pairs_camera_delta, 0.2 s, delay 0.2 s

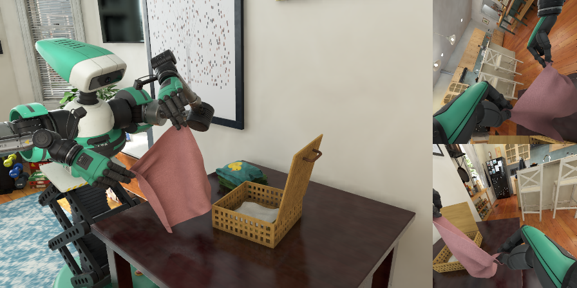R -236 88 904, 64 45 62, 59 22 -77, 0, tips 16 40 125, 24 51 126, 6 46 125, -11 43 56, -22 42 51. L -101 -56 947, 46 88 7, 16 -17 97, 0, tips 14 -39 125, 24 -49 125, 4 -48 125, -10 -43 56, -22 -42 51. Camera 1352, -3 -95 -32

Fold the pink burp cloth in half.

R: position x=+6 y=+21 z=+23 rotation rx=+3.4 ry=-3.5 rz=-4.9 grip=+1 thumb thumb_x=+0 thumb_y=+21 thumb_z=-8 index index_x=-3 index_y=-11 index_z=-4 middle middle_x=+0 middle_y=-8 middle_z=-4 ring ring_x=+0 ring_y=+0 ring_z=+0 little little_x=+1 little_y=-1 little_z=+1 | L: position x=-11 y=+0 z=-13 rotation rx=-0.2 ry=+11.0 rz=-6.1 thumb thumb_x=+3 thumb_y=-20 thumb_z=-8 index index_x=-3 index_y=+9 index_z=-4 middle middle_x=+1 middle_y=+9 middle_z=-5 ring ring_x=+0 ring_y=+0 ring_z=+0 little little_x=+0 little_y=+0 little_z=+0
